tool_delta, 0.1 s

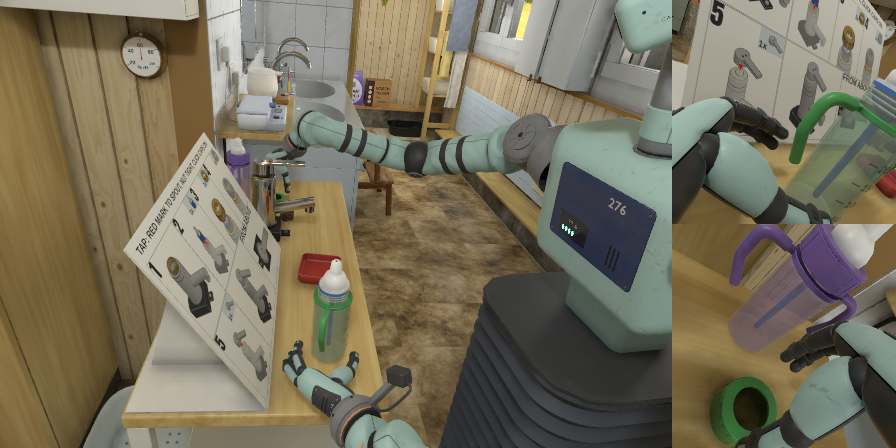R -132 462 1034, -1 100 0, -88 0 47, 73, tips 13 -3 105, 18 82 106, 4 82 106. L 20 471 455, 13 24 96, 99 0 -13, 70, tips 13 2 104, 18 -81 106, 3 -81 105. Base. Camera 521, 4 48 88, 100 -7 0

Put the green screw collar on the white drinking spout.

R499499525501499500487t500506501i500495500m500497500 L501499526500500501488t500493501i500503500m500502500 B500500500
